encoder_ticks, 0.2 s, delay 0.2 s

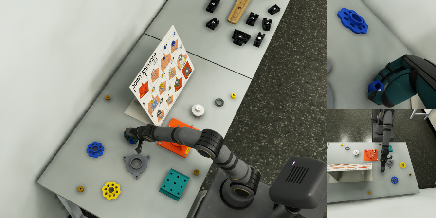R joints -6 37 -9 97 -7 10 17, 598 -12 16, 0 0 -100, 98 -17 0, 20, tips 13 22 104, 18 54 105, 3 55 105. Torso joints 534. Base. Camera 178 617 1598, 20 -47 -86, -89 -46 4
1981,2470,1951,3152,1970,2158,2243,20,13,22,104,18,54,105,3,55,105,534,0,0,2048

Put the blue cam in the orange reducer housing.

1994,2405,1965,3149,1971,2224,2225,5,14,32,102,18,47,103,4,51,104,534,0,0,2048
